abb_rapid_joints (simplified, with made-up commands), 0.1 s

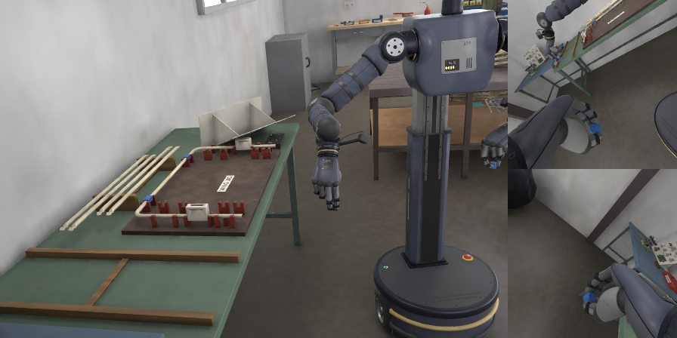R joints 12 55 -2 85 46 -61 14, 542 -541 953, 0 0 -100, 96 -27 0, 11, tips 15 32 124, 23 58 125, 7 59 125, -10 43 56, -22 42 51. L joints 37 30 -58 116 60 -71 -18, 390 3 952, 0 0 -100, -12 99 0, 12, tips 15 -32 124, 23 -59 125, 6 -58 125, -10 -42 57, -22 -41 51. Torso joints 801. Base. Camera 1711 -753 1562, -93 0 -37, 4 99 -11
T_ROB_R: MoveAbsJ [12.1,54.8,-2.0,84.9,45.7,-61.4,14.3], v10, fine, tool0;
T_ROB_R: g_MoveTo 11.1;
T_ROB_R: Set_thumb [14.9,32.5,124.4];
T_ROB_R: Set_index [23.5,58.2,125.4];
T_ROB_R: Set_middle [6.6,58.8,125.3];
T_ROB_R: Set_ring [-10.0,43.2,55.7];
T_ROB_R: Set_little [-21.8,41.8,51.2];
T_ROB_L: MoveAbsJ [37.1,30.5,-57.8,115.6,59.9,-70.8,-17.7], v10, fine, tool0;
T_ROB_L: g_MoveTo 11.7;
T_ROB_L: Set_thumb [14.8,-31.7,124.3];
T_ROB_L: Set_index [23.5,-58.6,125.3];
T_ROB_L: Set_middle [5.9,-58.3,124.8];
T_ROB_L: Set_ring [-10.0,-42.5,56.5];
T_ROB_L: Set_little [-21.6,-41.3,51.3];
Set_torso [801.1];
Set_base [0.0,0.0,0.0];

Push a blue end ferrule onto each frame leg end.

T_ROB_R: MoveAbsJ [12.1,54.8,-2.0,84.8,45.8,-61.4,14.3], v200, fine, tool0;
T_ROB_R: g_MoveTo 0.0;
T_ROB_R: Set_thumb [16.4,44.5,121.1];
T_ROB_R: Set_index [22.2,52.0,123.3];
T_ROB_R: Set_middle [5.8,53.6,122.7];
T_ROB_R: Set_ring [-10.3,42.6,55.9];
T_ROB_R: Set_little [-21.3,41.3,51.7];
T_ROB_L: MoveAbsJ [37.1,30.2,-57.9,115.4,59.8,-70.8,-17.7], v150, fine, tool0;
T_ROB_L: g_MoveTo 0.0;
T_ROB_L: Set_thumb [15.3,-39.1,122.2];
T_ROB_L: Set_index [22.7,-54.6,123.9];
T_ROB_L: Set_middle [6.5,-55.0,123.3];
T_ROB_L: Set_ring [-10.1,-42.7,56.4];
T_ROB_L: Set_little [-20.9,-41.2,51.5];
Set_base [9.6,-0.3,-3.6];
